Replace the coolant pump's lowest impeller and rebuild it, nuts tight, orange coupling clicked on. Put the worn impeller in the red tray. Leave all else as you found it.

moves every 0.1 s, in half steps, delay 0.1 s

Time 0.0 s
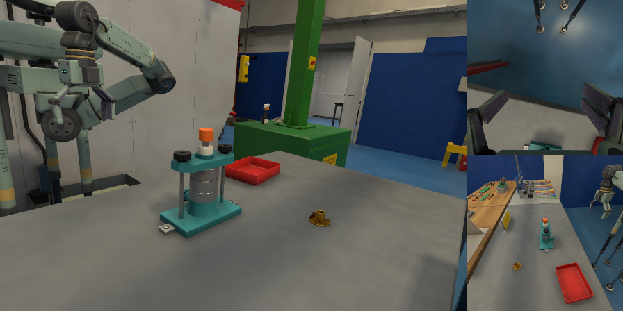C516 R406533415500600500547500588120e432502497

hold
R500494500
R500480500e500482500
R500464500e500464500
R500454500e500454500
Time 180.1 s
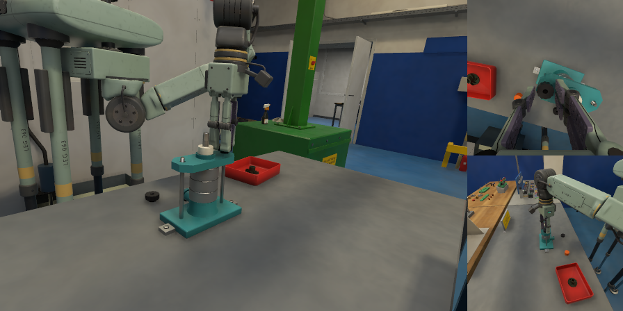C516 R499531380500600500479500402036e498490468

R500500500500388500500e500502500
R500500500500394500500e500500500
R500500500500432500500
R500500500500476500500
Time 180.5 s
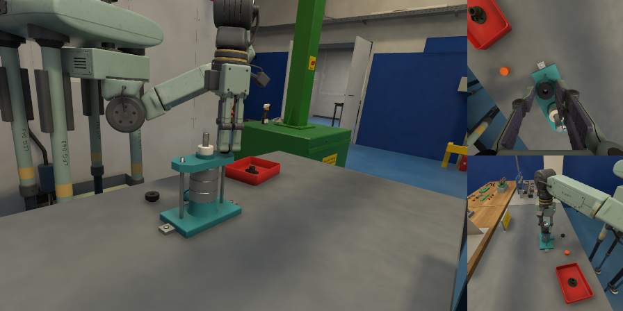C516 R499531380500600500544500410036e498490468

hold
R500500500500500500463
hold
hold
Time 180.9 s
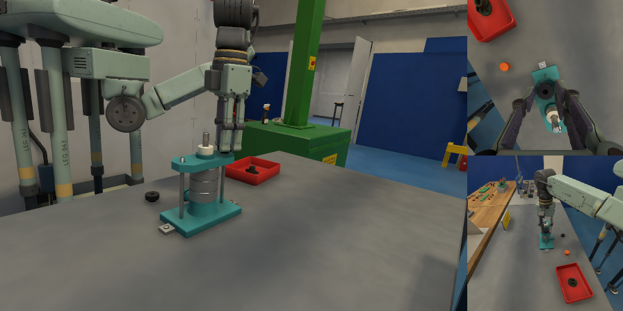C516 R499531380500600500548500412031e498489468

hold
hold
hold
hold
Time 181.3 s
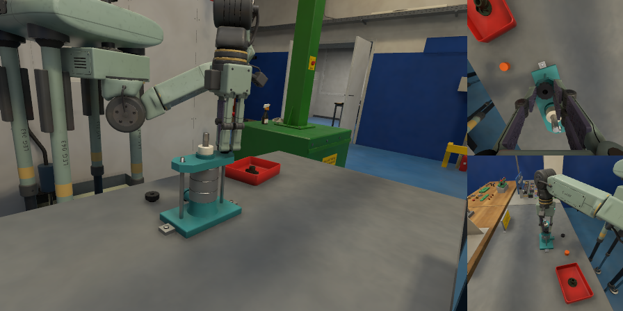C516 R499531379500600500548500412030e498489468

hold
R500500500500508500500
R500500500500546500500
R500500500500588500500
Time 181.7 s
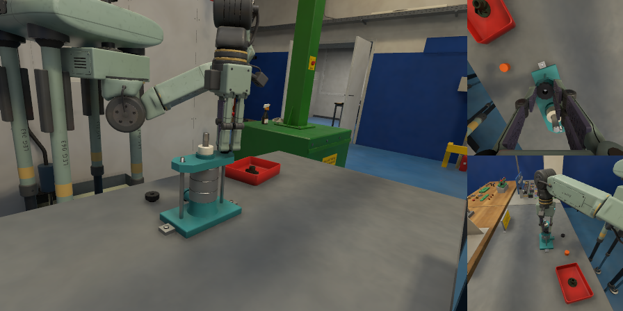C516 R499531379500600500543500410029e498489468

R500500500500610500500
R500500500500614500500
R500500500500612500500e510520491
R500500500500612500500e500500500
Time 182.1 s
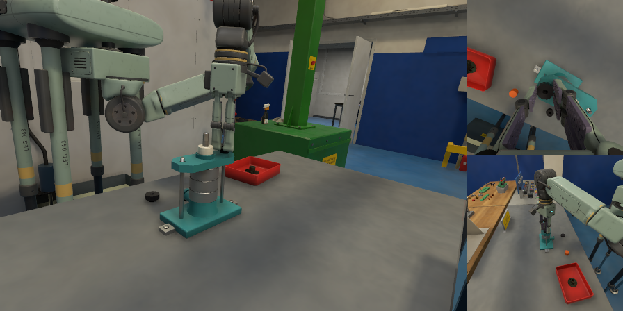C516 R499531379500600500466500406029e502497466

R499500502500614500500e500502500
R499500502500614500500e501502498
R499500502500616500500e503506499
R499500502500614500500e499498502
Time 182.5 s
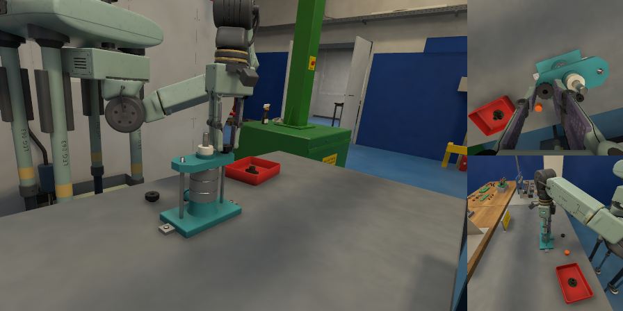C516 R499531379500600500408500461029e503498465

R499500502500616500500e500500500
R499500502500614500500e497496501
R499500502500616500500e503506499
R499500502500614500500e502504501
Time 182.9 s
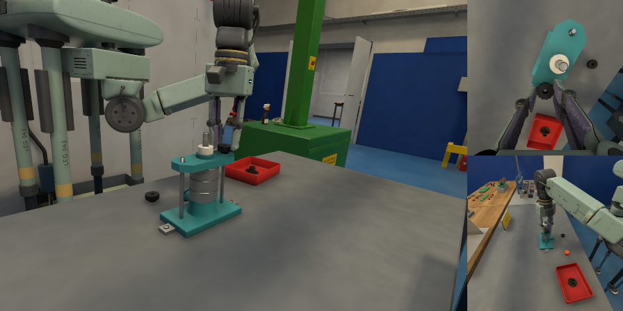C516 R499531379500600500414500551029e503498465

R499500502500616500500e499496504
R499500502500614500500e499498502
R499500502500614500500e497494503
R499500502500616500500e502506501
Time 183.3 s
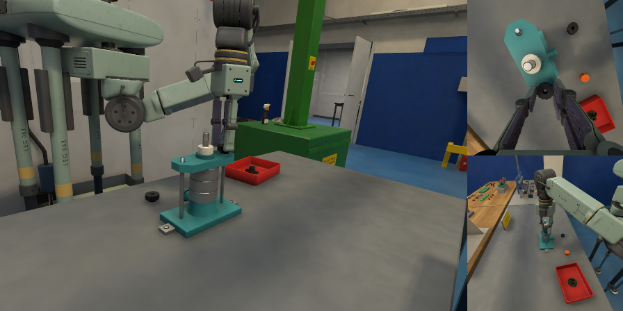C516 R499531379500600500471500596029e503498465

R499500502500612500500e499500502
R499500502500614500500e500500500
R499500502500614500500e499498502
R499500502500614500500e502506501
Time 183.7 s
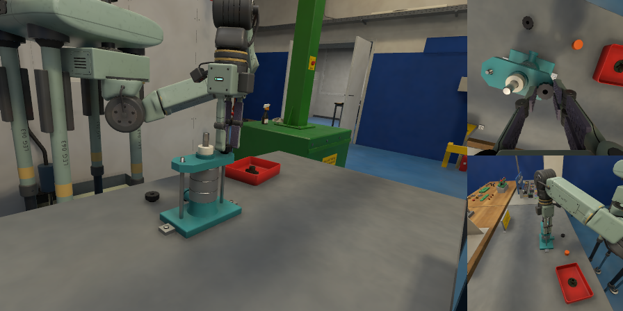C516 R499531379500600500551500586029e503498465

R499500502500616500500e502504501
R499500502500608500500
R499500502500566500500e506514496
hold
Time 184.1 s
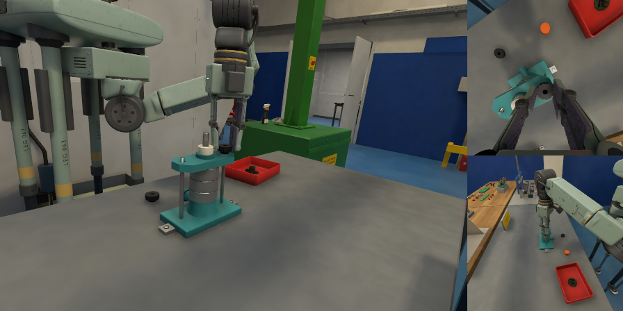C516 R499531379500600500597500525029e503500464

R499500502500504500500
hold
R499500502500500500510
R499500502500500500507
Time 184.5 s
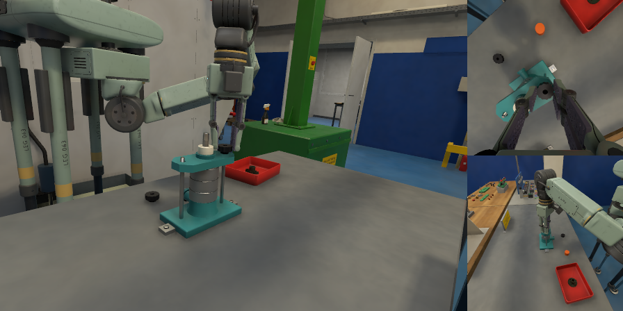C516 R499531379500600500598500520029e504501464

R500500500
hold
R500500500500492500500
R500500500500456500500
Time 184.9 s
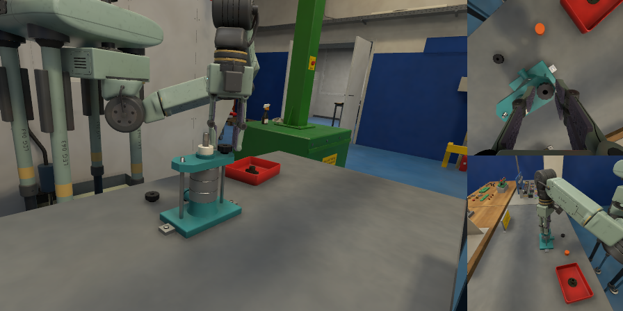C516 R499531380500600500598500521036e504501464

R500500500500416500500
R500500500500396500500
R500500500500394500500e476452513
R502500501500394500500
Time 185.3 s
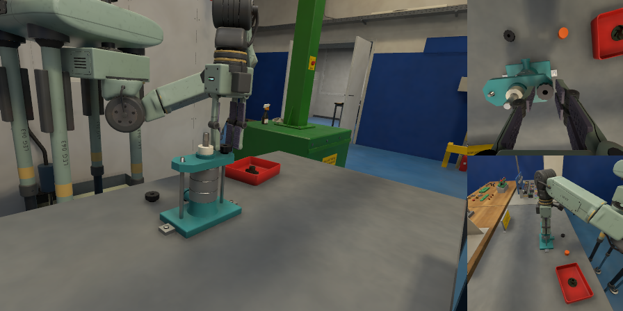C516 R498531380500600501569500573036e501495466

R500498500498394499500e489482507
R500500500498396499500e497496503
R500502500499396502500e499500502
R500500500500394500500e503502499
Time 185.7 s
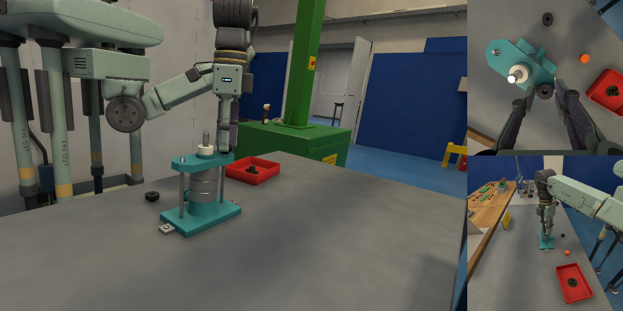C516 R499531380500600500499500600036e498490468

R500500500500392500500e500500500
R500500500500392500500e503504499
R500500500500392500500e500502500
R500500500500394500500e500500500
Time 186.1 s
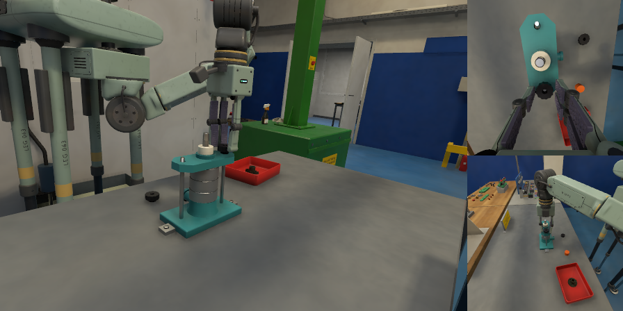C516 R499531379500600500422500562036e498490468

R500500500500392500500e502504501
R500500500500394500500e500500500
R500498500500402500500e503506499
R500486500500438500500e503506497
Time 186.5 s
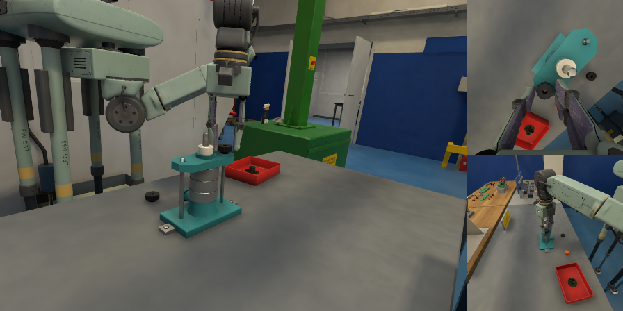C516 R499531380500600500400500490036e498490467

R500472500500474500500e500496494
R497452501500486500500
R491440501500484500507
R478440503500478500500
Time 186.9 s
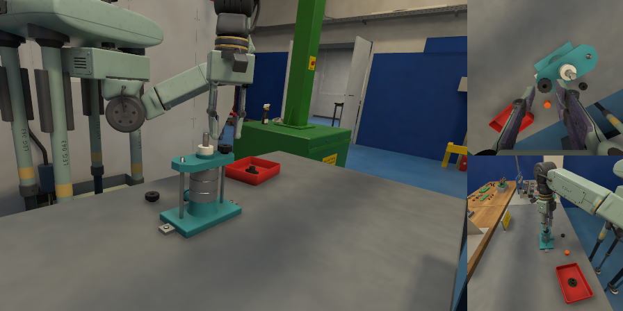C516 R498524380500600500403500475036e498488467

R461450503500474500500e487476495
R447470506500474500500e497494497
R436490506500472500500e498498499
R422508510502468501500e504506499
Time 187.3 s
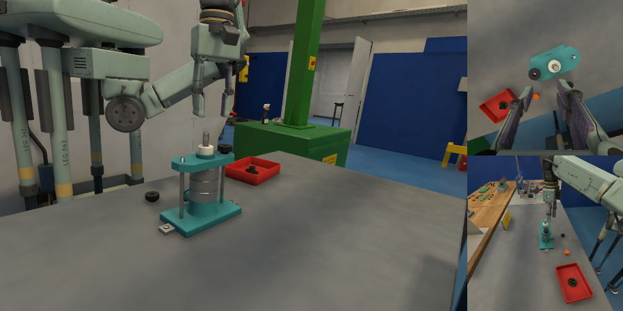C516 R487515381500600500411500455043e495483466

R413522511502464501500e504504501
R413540511500462500500e510516497
R418556508499460502500e510518497
R433570508499460502500e518530492
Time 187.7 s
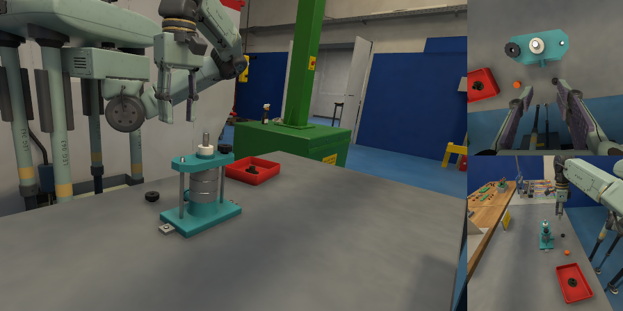C516 R471521383501600500424501435043e496485466

R447582506501460503500e520532492
R460592505501460503500e526544488
R471596502499462502500e520540492
R482594502499464502500e513530498
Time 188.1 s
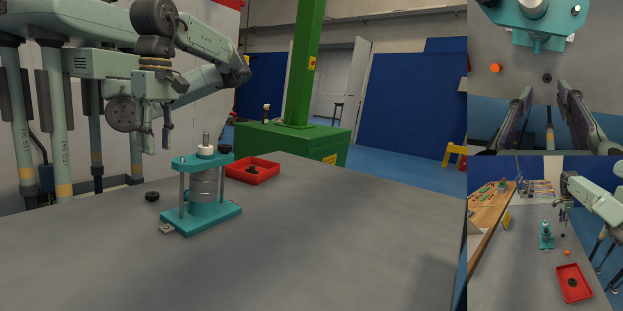C516 R461539384500600500447500415043e500491464

R490586503500464500500e520544492
R494564500498472499500e520544492
R496542499498484499500
R500518500500494500500
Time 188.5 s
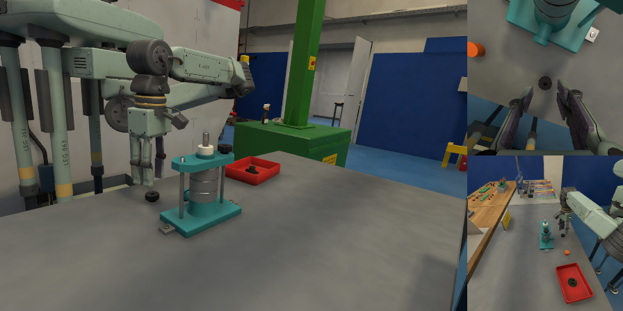C516 R458556384500600500468500405043e504500462

hold
R500500500
hold
R500502500
R500514500
